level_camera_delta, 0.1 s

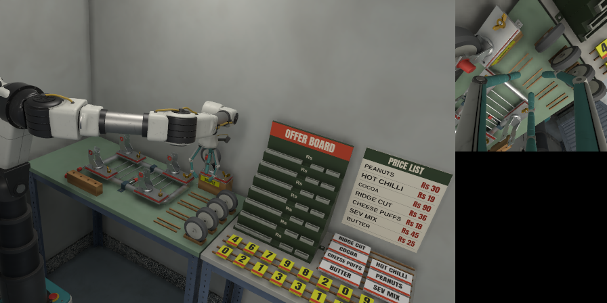R 8 829 1391, -1 100 0, -22 0 -98, 55, tips 0 -34 200, 30 17 200, -29 17 199. Base. Camera 981, 6 45 89, 99 -13 0

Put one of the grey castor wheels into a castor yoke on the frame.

R577507481500524499501t500500500i500500500m500500500 B500500500
